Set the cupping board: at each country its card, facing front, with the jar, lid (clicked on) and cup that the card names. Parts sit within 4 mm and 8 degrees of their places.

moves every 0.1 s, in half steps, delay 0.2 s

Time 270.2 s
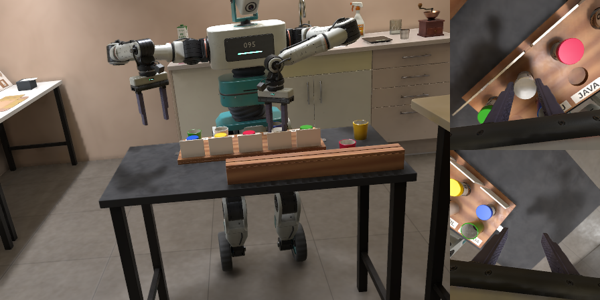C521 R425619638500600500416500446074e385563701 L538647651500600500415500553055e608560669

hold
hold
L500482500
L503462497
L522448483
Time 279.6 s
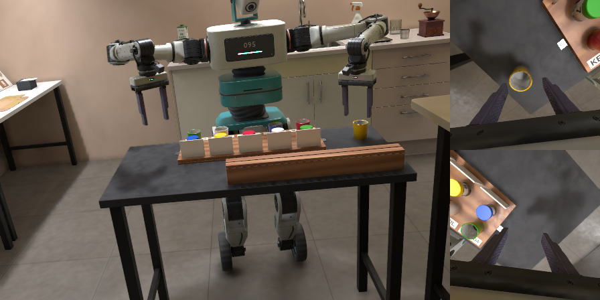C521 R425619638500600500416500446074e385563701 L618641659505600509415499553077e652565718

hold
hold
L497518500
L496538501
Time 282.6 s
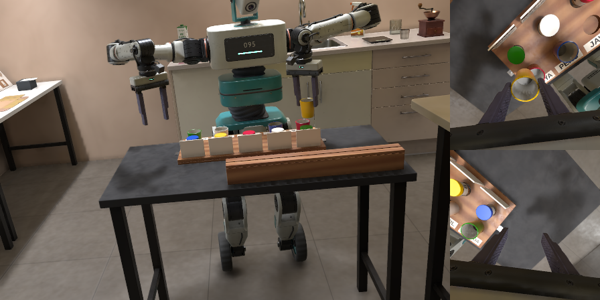C521 R425619638500600500416500446074e385563701 L560625667507599509415501553057e626548684

L390498515
L390504515e403488455
L392510514e399492462
L393522512500500503500e398504467
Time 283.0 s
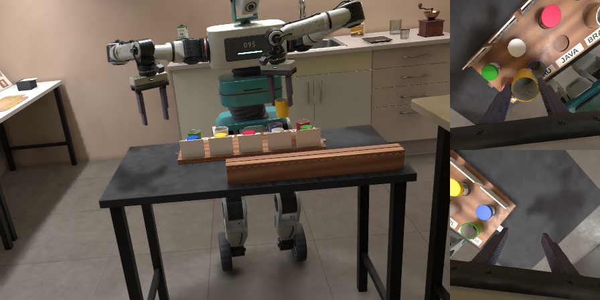C521 R425619638500600500416500446074e385563701 L536624670507599509415501553057e605545672

L400536514e404514473
L416558511
L437574508
L466570504
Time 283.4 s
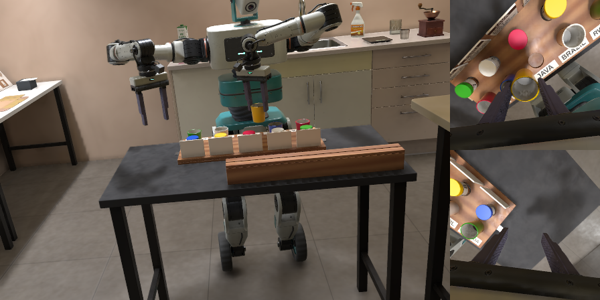C521 R425620638500600500416500446074e385563701 L517630672506599509415500553057e583547665

L489552499
L499526499
L501508499
L501500499
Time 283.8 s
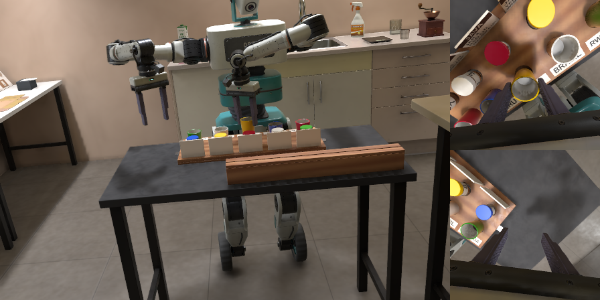C521 R425619638500600500416500446074e385563701 L510644673506599509415500553057e578554663

hold
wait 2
L501504499
L501510499
L501514499
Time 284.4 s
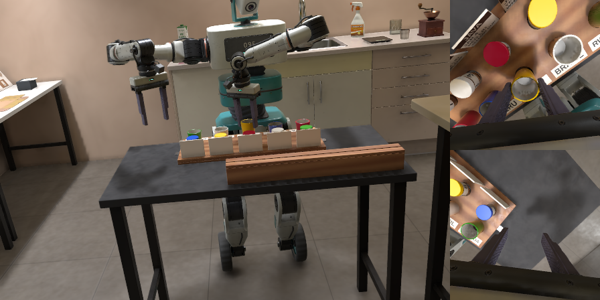C521 R425619638500600500416500446074e385563701 L510644673505599509415500553057e578554663

L500516500
L500518500
L500518500
L500512500
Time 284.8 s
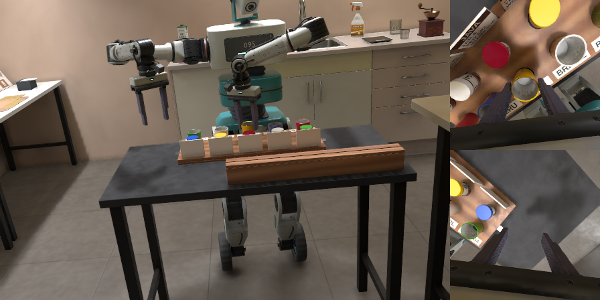C521 R425619638500600500416500446074e385563701 L510647673505599509415500553057e577556663

hold
hold
L500502500500500500517
hold
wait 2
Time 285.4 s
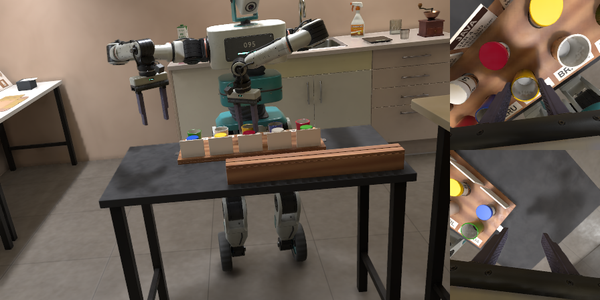C521 R425619638500600500416500446074e385563701 L510649673506599509415500553057e577557662

hold
hold
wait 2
R500500500500500500540 L500480500
R500500500500500500540 L503456500e508472506
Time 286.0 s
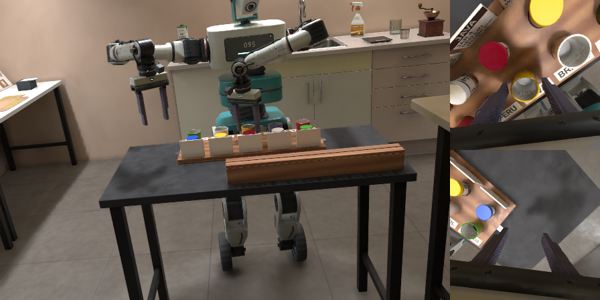C521 R425619638500600500416500446074e385563701 L510650673506599509415500553074e577557662

R500500500500500500540 L519432497e526456511
R500500500500500500540 L539418492
R500500500500500500540 L564422488499500501500
R500500500500500500535 L586436485499500501540
